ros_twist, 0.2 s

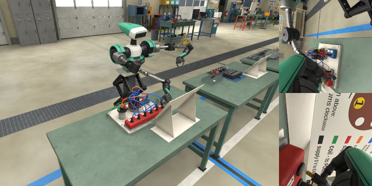R 654 -156 130, 8 -91 -41, 100 8 1, 3, tips 15 34 124, 16 58 125, 6 45 62, -10 43 56, -22 42 51. L 449 291 306, 47 -31 -82, 55 84 0, 16, tips 15 -25 124, 15 -69 125, 6 -43 74, -10 -40 66, -21 -39 59. Base. Camera 1501 -1133 917, -67 57 -48, 63 78 4

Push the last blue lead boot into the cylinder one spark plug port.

right_twist: {linear: {x: 0.000, y: 0.000, z: -0.004}, angular: {x: 0.01, y: 0.02, z: 0.00}}
right_gripper: {position: 0.000}
right_thumb: {thumb_x: 0.009, thumb_y: 0.000, thumb_z: -0.001}
right_index: {index_x: 0.000, index_y: 0.000, index_z: 0.000}
right_middle: {middle_x: 0.000, middle_y: 0.000, middle_z: 0.000}
right_ring: {ring_x: 0.000, ring_y: 0.000, ring_z: 0.000}
right_little: {little_x: 0.000, little_y: 0.000, little_z: 0.000}
left_twist: {linear: {x: 0.000, y: 0.000, z: 0.000}, angular: {x: 0.00, y: 0.00, z: 0.00}}
left_gripper: {position: 0.016}
left_thumb: {thumb_x: 0.000, thumb_y: 0.000, thumb_z: 0.000}
left_index: {index_x: 0.000, index_y: 0.000, index_z: 0.000}
left_middle: {middle_x: 0.000, middle_y: 0.000, middle_z: 0.000}
left_ring: {ring_x: 0.000, ring_y: 0.000, ring_z: 0.000}
left_little: {little_x: 0.000, little_y: 0.000, little_z: 0.000}
cmd_vel: {linear: {x: 0.000, y: 0.000}, angular: {z: 0.00}}
